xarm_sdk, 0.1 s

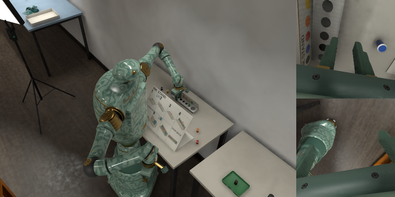R 352 -448 371, 0 0 -100, 0 -100 0, 110. L 277 429 81, 5 7 -100, -52 -85 -9, 28. Base. Camera 601 -1051 1541, -27 67 -70, 94 34 -3
right.set_servo_cartesian([352.3, -448.5, 371.0, 180.0, 0.0, 0.0])
right.set_gripper_position(850)
left.set_servo_cartesian([277.4, 428.7, 81.4, -175.0, -0.3, -31.4])
left.set_gripper_position(216)
base.move(0.0, 0.0, 0.0)

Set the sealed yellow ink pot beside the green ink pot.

right.set_servo_cartesian([352.4, -448.5, 371.0, 179.9, 0.0, 0.0])
left.set_servo_cartesian([237.2, 458.2, 81.1, -177.0, -0.1, -31.4])
left.set_gripper_position(340)
